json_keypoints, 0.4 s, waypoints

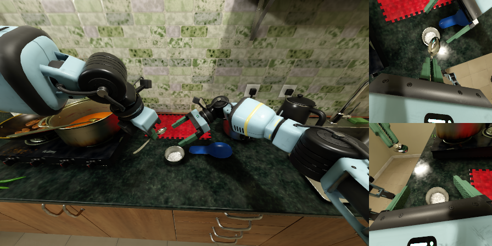R 579 46 157, -30 84 -46, 94 33 -1, 110. L 480 118 234, 31 -18 -93, -52 -86 0, 5. Camera 190 4 493, 81 3 -58, 4 -100 0
{"right": {"points": [615.0, -54.0, 211.9, 517.8, 24.6, 157.2, 640.3, 68.0, 156.3]}, "left": {"points": [442.6, 140.2, 345.3, 473.9, 107.5, 233.5, 486.6, 128.6, 233.6]}}

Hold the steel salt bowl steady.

{"right": {"points": [615.1, -54.1, 207.1, 517.9, 24.6, 152.4, 640.5, 67.9, 151.5]}, "left": {"points": [442.5, 139.8, 341.3, 474.1, 107.5, 229.5, 486.5, 128.5, 229.5]}}
